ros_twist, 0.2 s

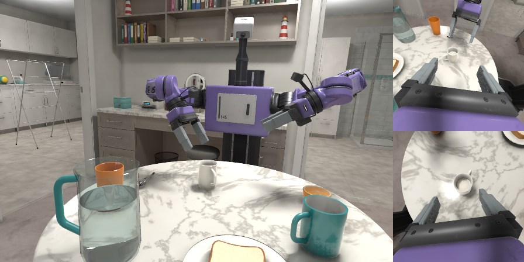R 635 -15 133, 10 57 -82, 99 -16 0, 94. L 597 196 206, 19 -84 -51, -98 -17 -9, 94. Camera 1338 255 329, -91 -35 -21, -36 93 3

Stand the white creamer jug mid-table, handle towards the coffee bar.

right_twist: {linear: {x: -0.145, y: -0.114, z: 0.075}, angular: {x: 0.00, y: 0.00, z: 0.00}}
right_gripper: {position: 0.094}
left_twist: {linear: {x: 0.098, y: -0.159, z: -0.095}, angular: {x: 0.37, y: 0.13, z: -0.23}}
left_gripper: {position: 0.094}
